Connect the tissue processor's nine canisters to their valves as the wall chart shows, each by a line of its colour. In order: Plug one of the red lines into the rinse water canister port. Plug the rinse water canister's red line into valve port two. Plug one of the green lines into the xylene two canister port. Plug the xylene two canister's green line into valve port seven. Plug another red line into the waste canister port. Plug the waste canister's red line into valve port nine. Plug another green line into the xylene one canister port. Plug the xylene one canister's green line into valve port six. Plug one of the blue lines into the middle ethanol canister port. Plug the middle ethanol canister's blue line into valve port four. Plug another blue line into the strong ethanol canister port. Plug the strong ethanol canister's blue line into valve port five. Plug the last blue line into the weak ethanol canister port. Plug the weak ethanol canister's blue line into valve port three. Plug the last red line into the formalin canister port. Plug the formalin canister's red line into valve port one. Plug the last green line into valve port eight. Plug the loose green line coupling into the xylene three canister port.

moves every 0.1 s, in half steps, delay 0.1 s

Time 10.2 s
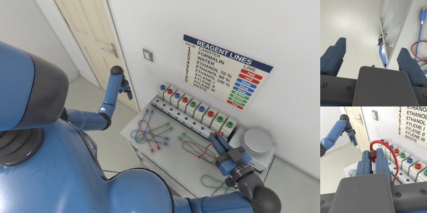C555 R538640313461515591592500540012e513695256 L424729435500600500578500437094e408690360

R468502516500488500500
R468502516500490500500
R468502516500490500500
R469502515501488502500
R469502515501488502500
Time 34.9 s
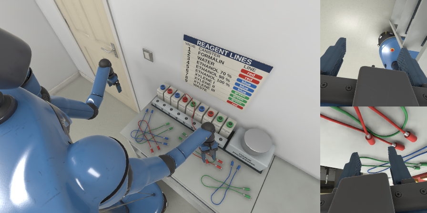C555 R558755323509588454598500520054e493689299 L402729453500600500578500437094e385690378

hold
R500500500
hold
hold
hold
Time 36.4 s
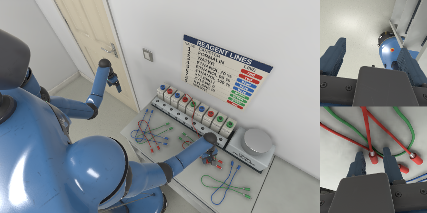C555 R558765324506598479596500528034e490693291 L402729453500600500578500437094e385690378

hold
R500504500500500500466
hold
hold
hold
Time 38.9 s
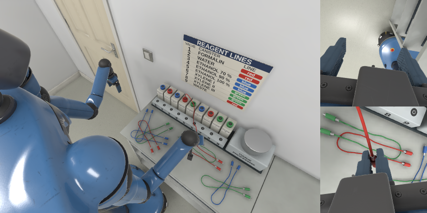C555 R537725346535587536593473476012e463700272 L402729453500600500578500437094e385690378

R426472591545518496500
R427492592537514497500
R428510594531512497500
R430522595525508499500
R430528595523506500500
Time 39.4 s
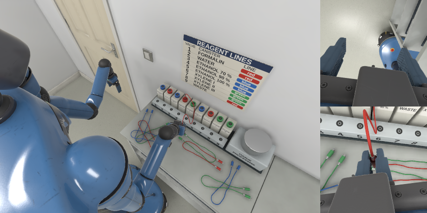C555 R518724371543570557588481456012e459700267 L402729453500600500578500437094e385690378

R430528595523506500500
R430528594522506501500
R428528594522506501500
R428528594522506501500
R430528594522504501500
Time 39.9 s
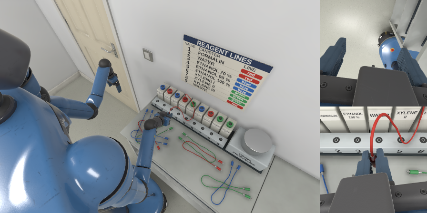C555 R499731397548557567584491447012e462699278 L402729453500600500578500437094e385690378

R434528594522504501500
R450528591517504500500
R473526584513502500500
R502526576507500502500
R522524566503500501500
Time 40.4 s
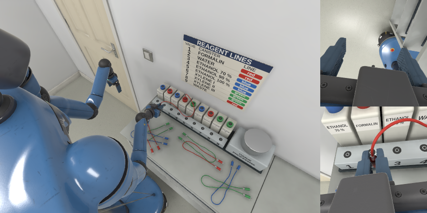C555 R489738420550547573583499444012e461695299 L401729454500600500578500437094e385690378

R529520551
R526514535
R515506518
R504500505
hold
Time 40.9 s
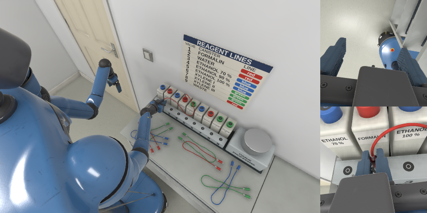C555 R494742429550547573583500444012e462691309 L402729454500600500578500437094e385690378

hold
R500500500
hold
R501502502
R501508502
R501514502
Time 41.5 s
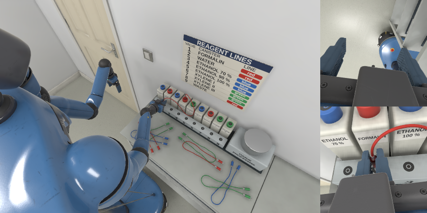C555 R494742429550547573583500444012e462691310 L402729454500600500578500437094e385690378

R500516500
R499516498
R500512500
R500510500
R502510499
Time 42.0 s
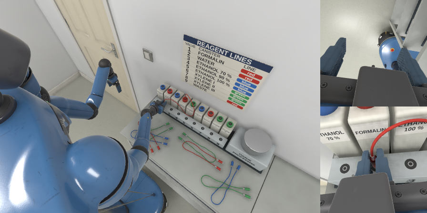C555 R494746429550547573583499444012e462690312 L402729453500600500578500437094e385690378

hold
hold
hold
R501508497499498503500
R501518497497498503500
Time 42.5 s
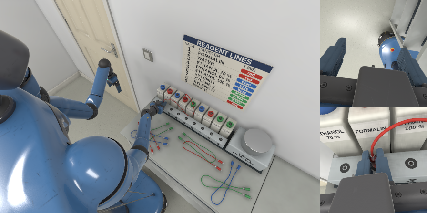C555 R494746429550546573583500444012e463690311 L401729453500600500578500437094e385690378

R501530497495500504500
R501544497493502505500
R501556497491500505500
R501558497489500506500
R501550497
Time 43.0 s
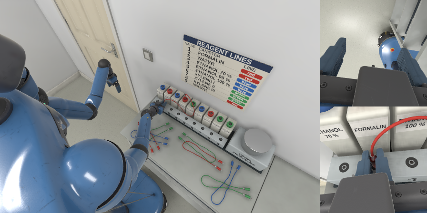C555 R494748429549547573583500444013e463688315 L401728452500600501578500437094e386690378

R501532496495500504500
R501516496498498501500
R501504497500498500500
R499494498502500499500
R499492498
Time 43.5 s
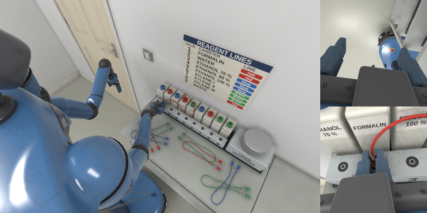C555 R494748429549547573583500444012e463690312 L402729454500600500578500437094e385690378

hold
hold
hold
R499492498501500497522
hold
hold
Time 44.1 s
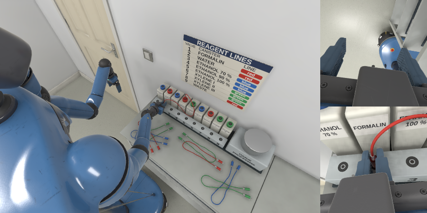C555 R494748429550546574583500444021e462690312 L402729454500600500578500437094e385690378

hold
hold
hold
R499500498
R488496483
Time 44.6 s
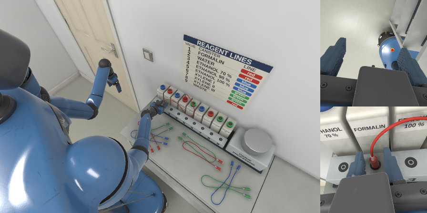C555 R494747429550546573583500444034e462690311 L402729454500600500578500437094e385690378

R476490464
R463484439501500504500
R461480421502502512503
R484488416502510533500
R513496423503518554505
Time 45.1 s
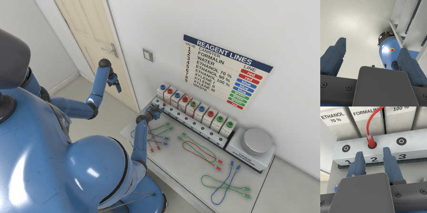C555 R487744412546552572580510441034e461697291 L401729453500600500578500437094e385690378

R532502435503524567500
R540506445502526570507
R544506450497530567500
R544504450494532566510
R544504450492534567500
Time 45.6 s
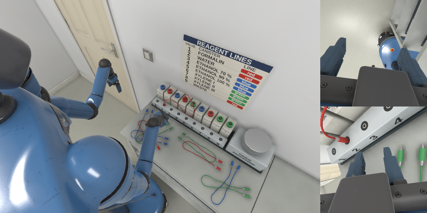C555 R498745396523574563542550424044e464699282 L402729454500600500578500437094e385690378

R544506450489534564500
R544506450486536562500
R544506450483538559505
R544506450479540559500
R541506449476540558500
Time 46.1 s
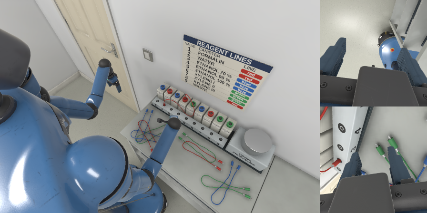C555 R510746382494588548482546413049e471698286 L402729453500600500578500437094e385690378

R543504448473540554500
R541508449472540551503
R531520446473536544500
R523530445476528534500
R511532455482518521500
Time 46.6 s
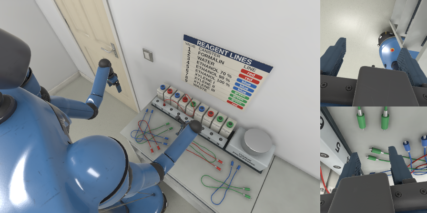C555 R518750369470589534441511420052e480695292 L402729454500600500578500437094e385690378

R501528468490510512500
R500516483
hold
R500500500
hold
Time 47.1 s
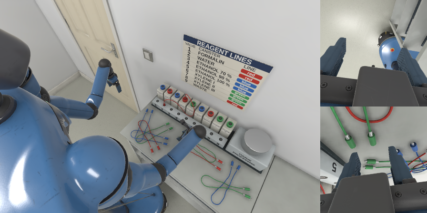C555 R519755364464588530436500424052e483695291 L402729453500600500578500437094e385690378

R500502500500500500482
R498516501
R498532501500502500500
R498534501
R500530500500502500500
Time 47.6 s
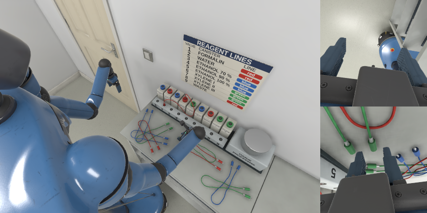C555 R519760364464588531435500424034e483695292 L402729453500600500578500437094e385690378

R500528500
R500524500
R500512500
hold
hold
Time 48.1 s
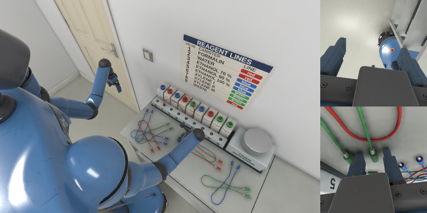C555 R519765364465588531434500424034e484694292 L401729453500600500578500437094e385690378

R500504500500500500466
hold
hold
hold
hold
hold
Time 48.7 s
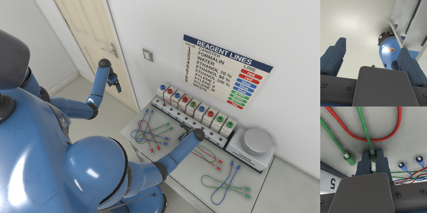C555 R519765364464588531435500424012e484694292 L402729453500600500578500437094e385690378

hold
hold
R499482498505494496500
R505456496514486491500
R522432485528474483500
R542420470540464475500
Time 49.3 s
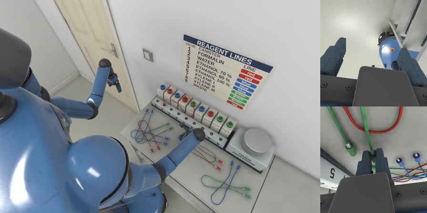C555 R520758363467588535441509420012e482695290 L402729454500600500578500437094e385690378

R560424455546458468500
R574436446548454463500
R579444443548454457500
R579444443548458455500
R579440443546460451500
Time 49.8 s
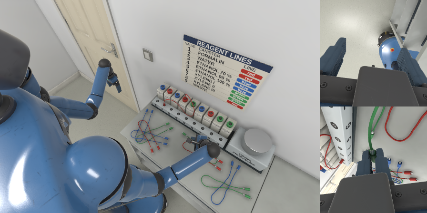C555 R541738348476575562492562422012e481697280 L402729453500600500578500437094e385690378

R576432447545462448500
R570422451542464446500
R563412456540466445500
R552402462538470446500
R542394470537476448500
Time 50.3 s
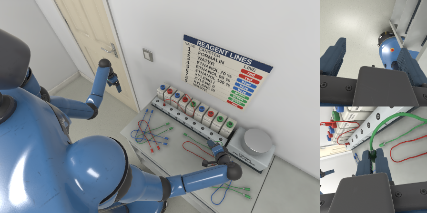C555 R559716335486555582550576458012e489695275 L402729453500600500578500437094e385690378

R531386480532480452500
R521382486528484454500
R516380490527486456500
R514380491525488459500
R514378491523488458500
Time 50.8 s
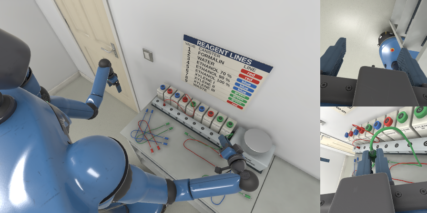C555 R565687332492538592581557484012e495693273 L402729453500600500578500437094e385690378

R515380488523490458500
R516380490525492457500
R514380491525494457500
R509386490523496458500
R502398489520498461500
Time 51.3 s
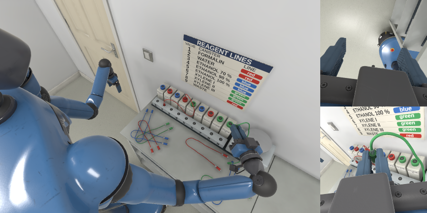C555 R569651328496518598599517500012e507687271 L402729453500600500578500437094e385690378

R486424486515498471500
R469454486510498481500
R457478486505500490500
R450494484
R448500485
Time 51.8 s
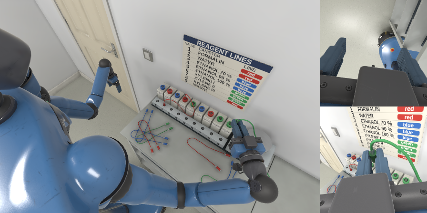C555 R561639324499511599600500501012e504689269 L402729453500600500578500437094e385690378

R448504485
R448504487
R448504487
R448504485
R448504485
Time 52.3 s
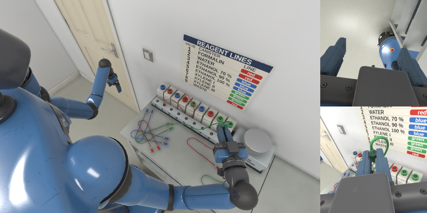C555 R546640321499511599600500501012e494693267 L402729453500600500578500437094e385690378

R448504485
R448506485
R450506486
R450510486
R459528487500500500500
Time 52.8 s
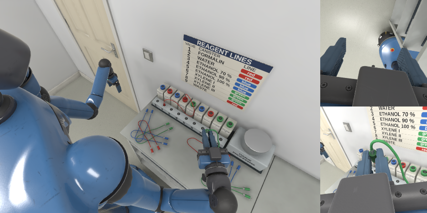C555 R532642316499511599600500501012e483697267 L402729453500600500578500437094e385690378

R469550492498502501500
R484574497494504502500
R496590501492506503500
R502594516491508503500
R504590539486510503500
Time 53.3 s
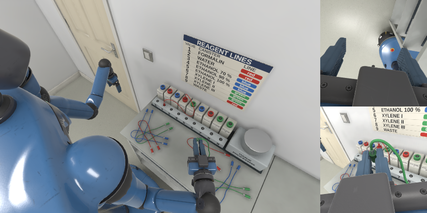C555 R528662317503515599600502497012e463700271 L402729453500600500578500437094e385690378

R506576570484514504500
R508562593483518506500
R508554604483522506500
R509552607482524504500
R509552607484524504500
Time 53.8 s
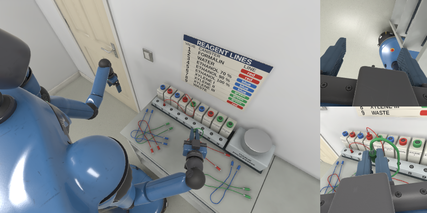C555 R530679339516529594598505482012e452699270 L402729454500600500578500437094e385690378

R510552605486522503500
R510552605488524502500
R511550607491524503500
R510548609492524503500
R510548609492526501500
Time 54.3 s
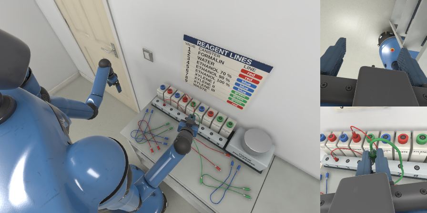C555 R533694367534541584592504461012e457700267 L402729453500600500578500437094e385690378

R509548607492526501500
R509548607494524500500
R512544602496522499500
R515540594497520499500
R525534580499514498500
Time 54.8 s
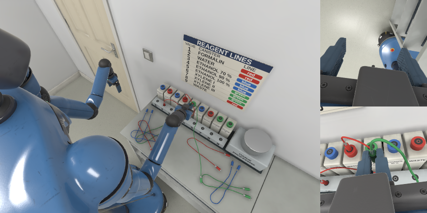C555 R535709396552547572581500441012e468699283 L402729453500600500578500437094e385690378

R533528569502508499500
R532520552
R528512537
R518504519
hold
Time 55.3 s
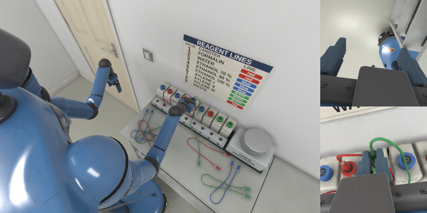C555 R543716410556547569578500437012e474695298 L402729454500600500578500437094e385690378

hold
R500498500
hold
hold
R500510500
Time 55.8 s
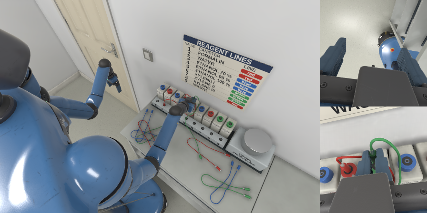C555 R543716410556546569578500437012e475694299 L402729453500600500578500437094e385690378

R500520500
R500520500
R500518500498500501500
R500516500
R500518500498500501500
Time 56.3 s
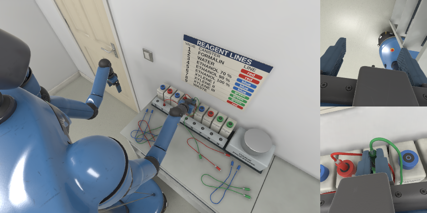C555 R543721411555547569578500437012e475694299 L402729453500600500578500437094e385690378

R499522498497500503500
R499532498495500504500
R499546498493500505500
R499558498492500507500
R501558497
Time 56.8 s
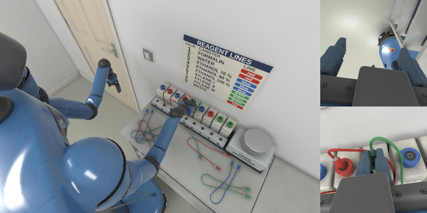C555 R543723411556546569578500437012e475694299 L401728453500600500578500437094e386690378

R501552497488500509500
R501532497490500508500
R501514497495500504500
R501502497496500501500
R500494500500500500500
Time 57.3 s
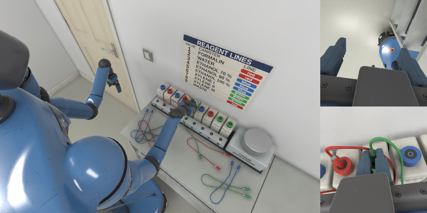C555 R543724411555547569578500437012e475695298 L402729454500600500578500437094e385690378

R500492500
hold
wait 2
R500490500501500497522
hold
hold
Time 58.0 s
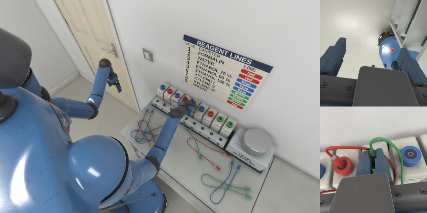C555 R543724411555547569578500438012e475694298 L402729454500600500578500437094e385690378

hold
R498504494
hold
R499504496
R488500483
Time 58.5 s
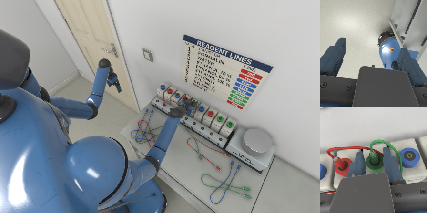C555 R543722410556546569578500437034e475694298 L402729453500600500578500437094e385690378

R473494465
R454486444
R443484425498500501500
R446492409485500501500
R460504402471496502505
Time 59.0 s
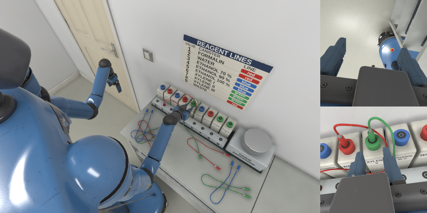C555 R531720394555549567578497438034e466699282 L402729453500600500578500437094e385690378

R491524405451492505500
R520542414435488509508
R535548419428484511500
R537548421426480514503
R537546421428478518500
